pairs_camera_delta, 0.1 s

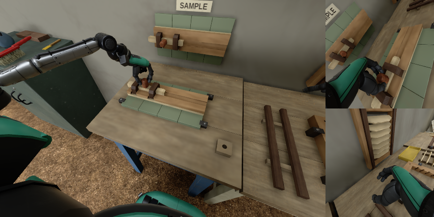R 546 -70 453, 0 0 100, 100 -7 0, 48, tips 15 15 125, 24 78 125, 6 78 125, -10 40 66, -21 39 59. L -85 -129 597, 4 64 77, -84 44 -33, 25, tips 15 -26 125, 24 -67 126, 6 -66 126, -10 -40 66, -21 -39 60. Base. Head 22 44. Camera 466, -4 -64 -77

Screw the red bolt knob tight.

R: position x=+0 y=+0 z=+0 grip=+1 index index_x=+0 index_y=+0 index_z=+0 middle middle_x=+0 middle_y=+0 middle_z=+0 ring ring_x=+0 ring_y=+0 ring_z=-1 little little_x=+1 little_y=+0 little_z=+0 | L: position x=+0 y=+1 z=+0 rotation rx=-0.2 ry=+5.1 rz=+6.1 grip=-17 thumb thumb_x=+1 thumb_y=-19 thumb_z=-6 index index_x=-2 index_y=+10 index_z=-4 middle middle_x=+0 middle_y=+8 middle_z=-4 ring ring_x=+0 ring_y=+0 ring_z=-3 little little_x=+0 little_y=+0 little_z=-2 | base forward=+0 left=+0 turn_left=+0.0
